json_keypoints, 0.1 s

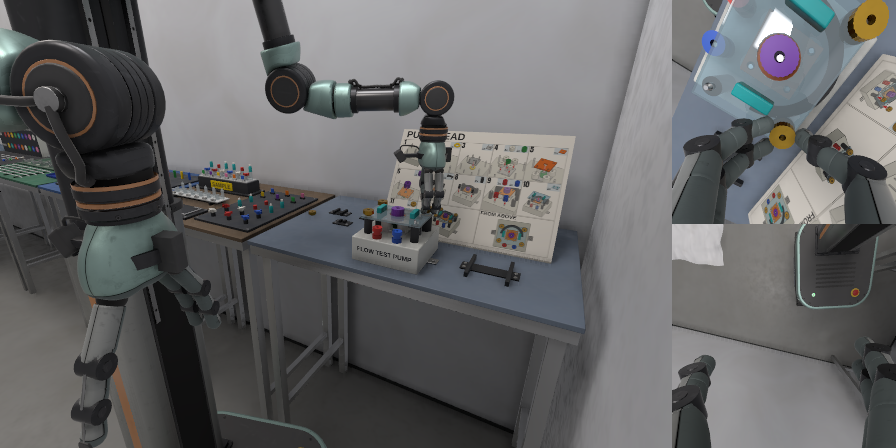R 182 -290 137, 0 0 -100, 0 100 0, 126, tips 0 -75 146, 12 74 147, -12 74 147. L 432 301 121, 0 0 -100, -23 97 0, 18, tips 0 18 145, 12 -17 146, -12 -17 146. Base. Camera 412 -512 374, -22 91 -35, 97 23 -2
{"right": {"points": [182.7, -289.8, 257.3, 182.4, -362.8, 137.3, 182.4, -216.7, 137.3], "thumb": [0.0, -74.9, 145.6], "index": [11.5, 73.6, 146.7], "middle": [-11.5, 73.6, 146.7]}, "left": {"points": [432.0, 300.9, 240.9, 427.1, 319.4, 120.9, 436.1, 282.0, 120.9], "thumb": [0.0, 18.3, 145.1], "index": [11.5, -17.3, 145.9], "middle": [-11.5, -17.0, 146.2]}, "base": [0.0, 0.0, 0.000]}

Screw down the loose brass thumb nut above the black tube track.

{"right": {"points": [182.4, -289.6, 257.4, 182.2, -362.6, 137.4, 182.2, -216.5, 137.5]}, "left": {"points": [430.6, 300.6, 241.1, 416.7, 316.1, 121.1, 443.7, 284.4, 121.1], "thumb": [0.0, 19.8, 144.9], "index": [11.5, -18.8, 145.9], "middle": [-11.5, -18.6, 146.3]}}
